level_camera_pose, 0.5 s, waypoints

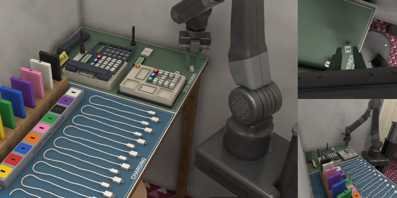R 190 982 1440, 0 100 0, 100 0 -4, 23. Base. Camera 1013, 2 63 78, 100 -3 0
R548745610500600500600500496023 B500500500

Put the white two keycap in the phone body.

R548748610 B501499500
